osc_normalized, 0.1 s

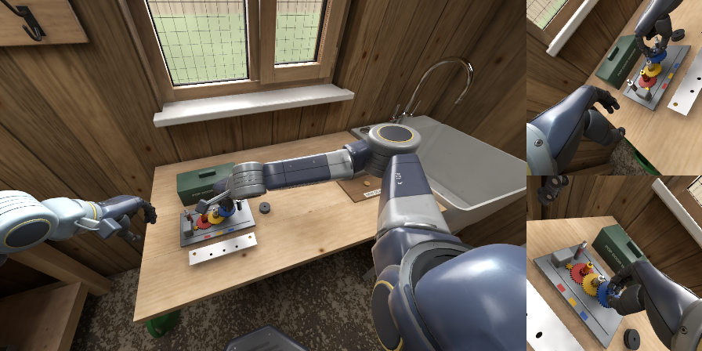R 486 -27 67, 3 1 -100, 94 35 3, 8, tips 15 37 123, 24 62 126, 6 59 125, -10 43 56, -22 42 51. L 450 193 114, 0 -1 -100, -88 47 0, 36, tips 15 -21 124, 24 -72 126, 6 -72 125, -10 -41 66, -21 -39 59. Base. Head -18 43. Camera 112 -25 545, 69 -23 -69, -31 -95 0

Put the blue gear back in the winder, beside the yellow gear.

[-0.002, 0.001, -0.016, 0.000, 0.000, 0.000, 1.00, 0.000, 0.000, 0.000, 0.000, 0.000, 0.000, 0.000, 0.000, 0.000, 0.000, 0.000, 0.000, 0.000, 0.000, 0.000, 0.000, 0.000, 0.000, 0.000, 0.000, 0.000, 0.26, 0.000, 0.000, 0.000, 0.000, 0.000, 0.000, 0.000, 0.000, 0.000, 0.000, 0.000, 0.000, 0.000, 0.000, 0.000, 0.000, 0.000, 0.000, 0.000, 0.000]
